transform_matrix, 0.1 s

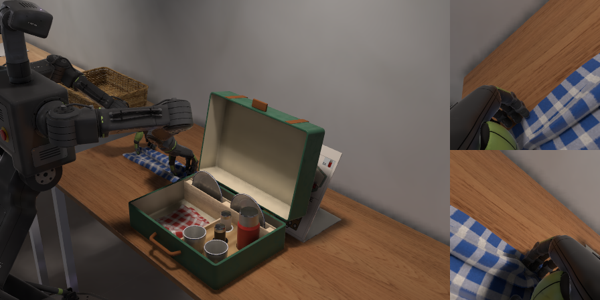R 530 -92 15, 0 1 -100, 100 -1 0, 43, tips 15 25 123, 21 80 125, 4 84 125, -13 81 122, -27 83 109. L 533 142 18, 0 1 -100, -100 0 0, 54, tips 15 -12 125, 21 -82 126, 4 -81 125, -13 -82 121, -28 -84 109. Base. Camera -541 -1508 1021, 60 65 -46, 74 -67 1
right matrix: 0.012 1.000 0.001 0.530 1.000 -0.012 0.006 -0.092 0.006 0.001 -1.000 0.015; gripper: 0.043; thumb: 0.015 0.025 0.123; index: 0.021 0.080 0.125; middle: 0.004 0.084 0.125; ring: -0.013 0.081 0.122; little: -0.027 0.083 0.109
left matrix: -0.004 -1.000 0.000 0.533 -1.000 0.004 0.011 0.142 -0.011 0.000 -1.000 0.018; gripper: 0.054; thumb: 0.015 -0.012 0.125; index: 0.021 -0.082 0.126; middle: 0.004 -0.081 0.125; ring: -0.013 -0.082 0.121; little: -0.028 -0.084 0.109
base: 0.000 0.000 0.000

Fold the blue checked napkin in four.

right matrix: 0.011 1.000 -0.004 0.529 1.000 -0.011 0.007 -0.093 0.007 -0.004 -1.000 0.012; gripper: 0.031; thumb: 0.015 0.031 0.122; index: 0.021 0.075 0.125; middle: 0.004 0.079 0.125; ring: -0.013 0.076 0.122; little: -0.027 0.078 0.109
left matrix: -0.005 -1.000 -0.001 0.532 -1.000 0.005 0.010 0.142 -0.010 0.001 -1.000 0.014; index: 0.021 -0.081 0.125; ring: -0.012 -0.081 0.122
